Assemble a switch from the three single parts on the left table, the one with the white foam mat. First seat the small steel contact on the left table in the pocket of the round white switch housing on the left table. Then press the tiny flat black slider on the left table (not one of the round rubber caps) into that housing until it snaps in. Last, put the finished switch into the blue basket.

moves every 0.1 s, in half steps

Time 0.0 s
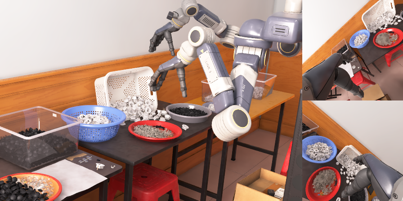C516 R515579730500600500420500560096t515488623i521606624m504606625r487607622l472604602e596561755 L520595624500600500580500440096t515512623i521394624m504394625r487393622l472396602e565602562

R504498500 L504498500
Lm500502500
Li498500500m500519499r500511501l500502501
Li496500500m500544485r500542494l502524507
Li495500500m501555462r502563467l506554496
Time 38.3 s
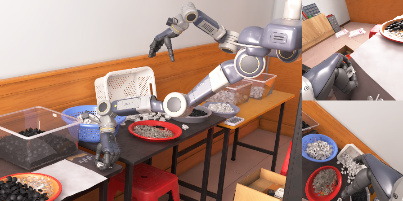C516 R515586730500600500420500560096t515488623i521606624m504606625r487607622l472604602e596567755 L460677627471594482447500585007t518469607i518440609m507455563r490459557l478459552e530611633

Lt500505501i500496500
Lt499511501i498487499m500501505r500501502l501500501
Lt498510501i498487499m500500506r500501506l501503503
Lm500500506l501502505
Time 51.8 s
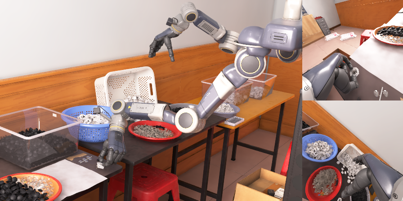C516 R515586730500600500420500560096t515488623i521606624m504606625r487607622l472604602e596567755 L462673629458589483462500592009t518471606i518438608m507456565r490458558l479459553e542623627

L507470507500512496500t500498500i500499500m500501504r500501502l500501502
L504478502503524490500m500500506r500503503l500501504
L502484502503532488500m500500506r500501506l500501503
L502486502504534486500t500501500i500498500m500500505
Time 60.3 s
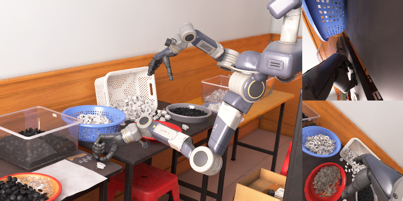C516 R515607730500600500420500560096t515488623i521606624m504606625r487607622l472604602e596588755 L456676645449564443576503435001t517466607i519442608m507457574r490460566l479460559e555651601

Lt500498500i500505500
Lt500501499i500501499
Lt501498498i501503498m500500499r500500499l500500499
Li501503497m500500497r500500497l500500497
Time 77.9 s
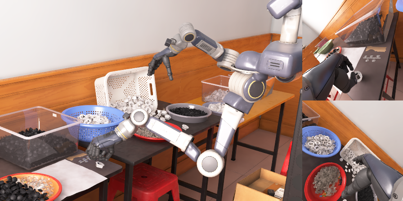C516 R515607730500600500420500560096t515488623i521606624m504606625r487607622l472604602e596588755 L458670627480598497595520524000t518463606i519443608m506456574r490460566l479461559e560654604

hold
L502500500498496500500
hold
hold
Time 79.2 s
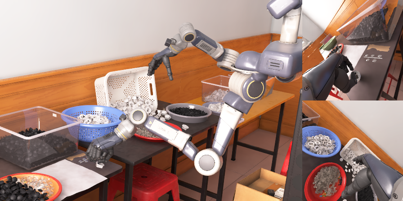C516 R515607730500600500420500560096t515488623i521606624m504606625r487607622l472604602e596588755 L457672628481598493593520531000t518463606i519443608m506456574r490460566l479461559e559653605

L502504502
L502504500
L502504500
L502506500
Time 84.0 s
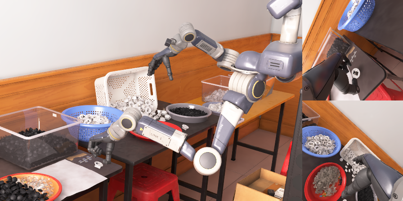C516 R515607730500600500420500560096t515488623i521606624m504606625r487607622l472604602e596588755 L459669629477597488564505424026t516482607i516425607m506457574r490460566l479461559e554646590

L506502501491534505500
L504502500491536505500
L504502500491534505500
L506506501494528503500
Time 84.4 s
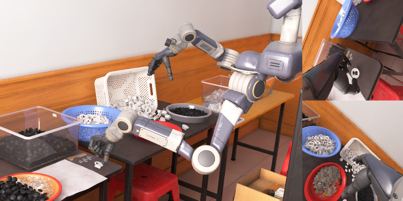C516 R515607730500600500420500560096t515488623i521606624m504606625r487607622l472604602e596588755 L460670629471595488542502409026t516482607i516425607m506457574r490460566l479461559e552644587

L504508502496524503500
hold
L504500500500504500500
hold
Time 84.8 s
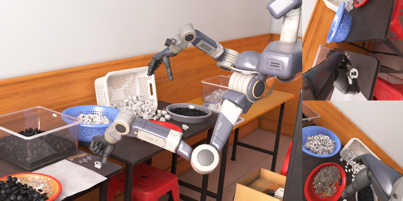C516 R515607730500600500420500560096t515488623i521606624m504606625r487607622l472604602e596588755 L460672630468594490532500405026t516482607i516425607m506457574r490460566l479461559e552643587

hold
hold
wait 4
L498504500500516500500
L494510499500530500500e477478489
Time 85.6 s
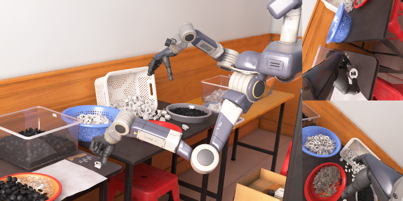C516 R515607730500600500420500560096t515488623i521606624m504606625r487607622l472604602e596588755 L460672630468594491527500404026t516482607i516425607m506457574r490460566l479461559e551643586

L492512497500536500500
L494512497500536500500
L494510499500534502500
L496508500502528502500
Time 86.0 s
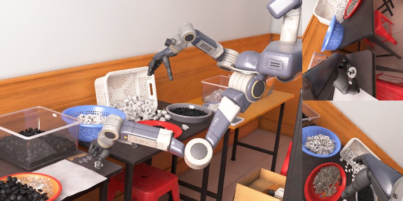C516 R515607730500600500420500560096t515488623i521606624m504606625r487607622l472604602e596588755 L458675630466594500501500400026t516482607i516425607m506457574r490460566l479461559e545637585

L498504500500518500500
L500500500500506500500
hold
Lt500496500i500504500
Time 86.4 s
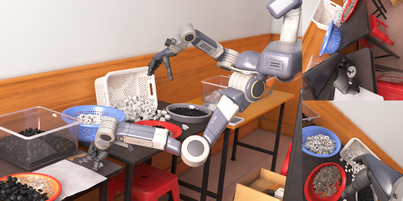C516 R515607730500600500420500560096t515488623i521606624m504606625r487607622l472604602e596588755 L457676630466594503493501400026t516482607i516425607m506457574r490460566l479461559e543636586

Lt501495500i501505500
Li501505500
Li500505500
Li500505501
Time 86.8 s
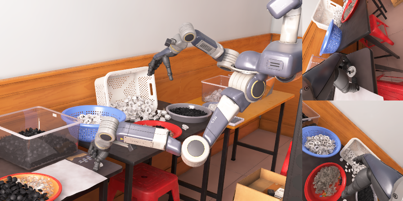C516 R515607730500600500420500560096t515488623i521606624m504606625r487607622l472604602e596588755 L457676630466594503493500400018t517477607i517431607m506457574r490460566l479461559e543636586

Lt500499500i500505501
Lt500497500i501505500
Lt500496500i501506500
Lt501496500i501506500
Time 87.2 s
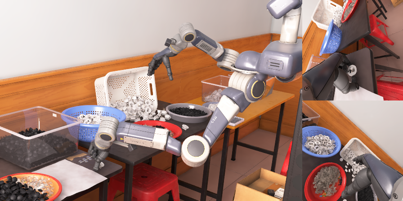C516 R515607730500600500420500560096t515488623i521606624m504606625r487607622l472604602e596588755 L457676630466594503493500400012t517474607i518437608m506457574r490460566l479461559e543636586

Lt500496500i500505500
Lt500496500i500506500
Lt500496500i501506500
Lt500500499i500502499
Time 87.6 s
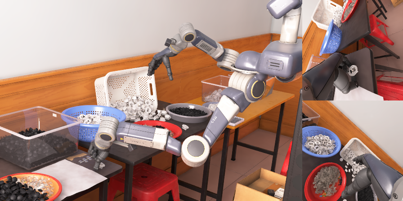C516 R515607730500600500420500560096t515488623i521606624m504606625r487607622l472604602e596588755 L457676630466594503493500400006t517471607i518442609m506457574r490460566l479461559e543636586

Lt501497498i501503497m500500498r500500498l500500499
Lt501496497i501504496m500500497r500500497l500500497
Lm500500497l501500497
Lt500496498i501506497m500500497r500500497
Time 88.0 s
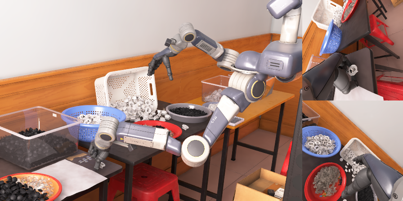C516 R515607730500600500420500560096t515488623i521606624m504606625r487607622l472604602e596588755 L457676630466594503493500400004t518469606i519442608m507457571r490460564l479461557e543636586

L504492500m500500497r500500497l501499498
L504486500m500500497l500500498
L502478500m500500497r500500497l500500498
L502474500m500500497l500500498
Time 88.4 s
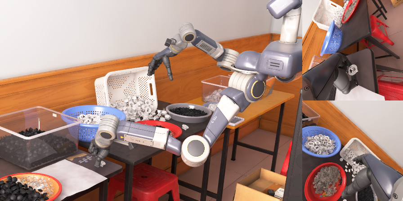C516 R515607730500600500420500560096t515488623i521606624m504606625r487607622l472604602e596588755 L457674630466594503493500400004t518468606i518442608m507456567r491460561l479461555e543636585

L502482500m500500497r500500497l500499498
hold
Lm500499498r499499498l500499498
hold
L504494500
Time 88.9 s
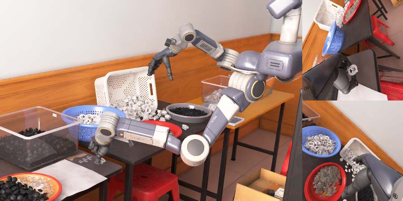C516 R515607730500600500420500560096t515488623i521606624m504606625r487607622l472604602e596588755 L457672630466594503493500400004t518468606i518442608m507456564r490459557l479459552e542635585

L505474505m500499499r500499499l500499499
L509450509
L509432521499490496500e485480492
L508424535499480492500t499498499r500498499e478476495
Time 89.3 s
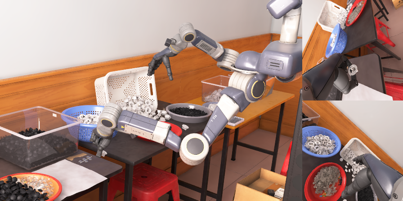C516 R515607730500600500420500560096t515488623i521606624m504606625r487607622l472604602e596588755 L458662632467595501496500400005t518468606i518442608m507455563r490458556l478458551e541633584

L501424553501474488500e469474508
L498428566502470486500e459470519
L494438580502466486500
L489448589502466486500
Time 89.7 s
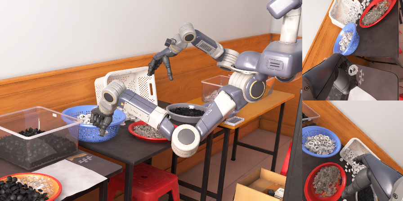C516 R515607730500600500420500560096t515488623i521606624m504606625r487607622l472604602e596589755 L458648646477597496519500402005t518468607i518442608m507455563r490457556l478458551e533627587

L486458595503466488500
L484468597505468489500
L484480599505468489500
L482488598505468489500
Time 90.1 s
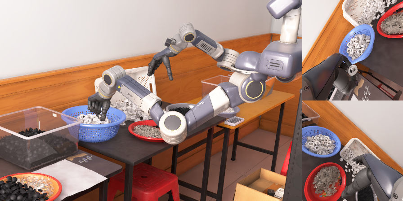C516 R515607730500600500420500560096t515488623i521606624m504606625r487607622l472604602e596588755 L455641667488599495542500409005t518468607i518442608m507455563r490457556l478458551e523620600

L482496598505470491500e469470569
L482502598507470491500e475472571
L482510595509468491500e483478574
L483516587509472493500
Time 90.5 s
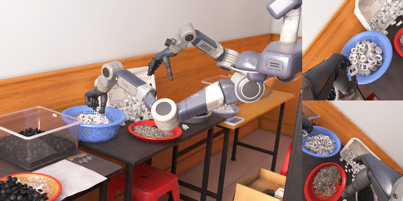C516 R515607730500600500420500560096t515488623i521606624m504606625r487607622l472604602e596588755 L450642689498600498562500422005t518468607i518442608m507455563r490457556l478458551e518614616

L486520577504482497500
L489524569502492498500
L491526557
L494528548
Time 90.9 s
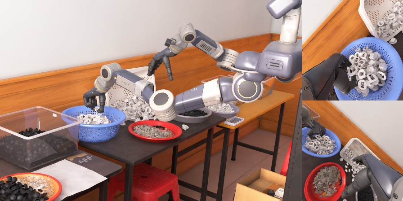C516 R515607730500600500420500560096t515488623i521606624m504606625r487607622l472604602e596588755 L447647704501600500568499427005t518468607i518442608m507455563r490457556l478458551e517611630

L495528538
L496522530
L500512516
hold
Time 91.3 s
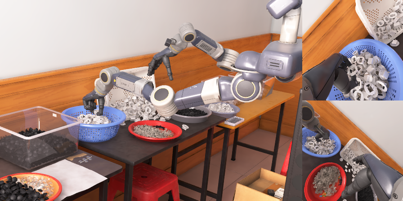C516 R515607730500600500420500560096t515488623i521606624m504606625r487607622l472604602e596588755 L446652711501600500568500427005t518468607i518442608m507455563r490457556l478458551e518609637

hold
hold
hold
hold
L502502502
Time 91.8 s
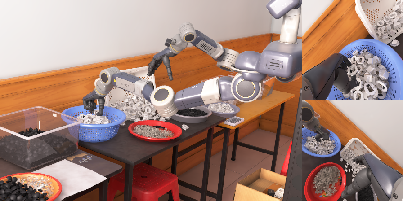C516 R515607730500600500420500560096t515488623i521606624m504606625r487607622l472604602e596588755 L446652711500600500568500427005t518468607i518442608m507455563r490457556l478458551e518609637

L501504506
L501504508
L501504508
L499504506
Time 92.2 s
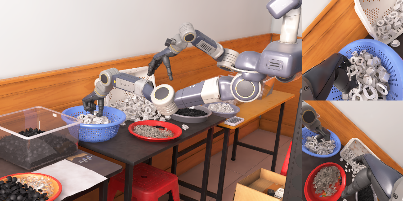C516 R515607730500600500420500560096t515488623i521606624m504606625r487607622l472604602e596588755 L446654713500600500568500427005t518468607i518442608m507455563r490457556l478458551e519608639

L500504504
L501506504
L501506504
L501506504
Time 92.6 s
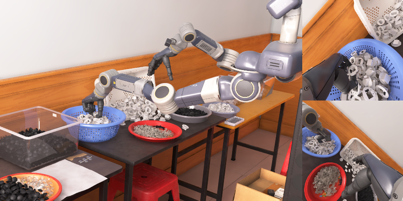C516 R515607730500600500420500560096t515488623i521606624m504606625r487607622l472604602e596588755 L445656714500600500568500427005t517468607i518442608m507455563r490457556l478458551e519608641

L501506504
L501508504
L502508502
L502508500
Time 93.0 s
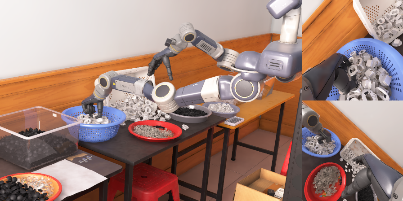C516 R515607730500600500420500560096t515488623i521606624m504606625r487607622l472604602e596588755 L445658715500600500568500427005t517468607i518442608m507455563r490457556l478458551e520607643

L502508500
L504508500
L504508500
L504498499
